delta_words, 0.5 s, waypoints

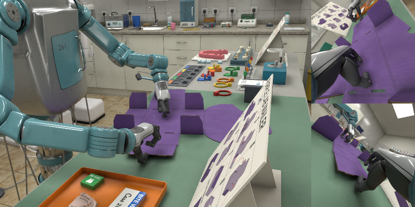R -31 437 797, 33 86 40, 54 -52 67, 25, tips 15 19 106, 16 74 107, 6 44 74. L 6 461 1117, 1 100 0, -23 1 97, 23, tips 16 -20 106, 17 -73 107, 6 -44 74. Base. Camera 1300, -2 34 94, 100 5 0

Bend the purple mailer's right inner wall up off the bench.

R right 5 up 20 away 10 tipaway 1 close 2t502502499i500500500m500500500 L down 8 tipaway 0 open 2t500500502i499493503m500500501 B500500500
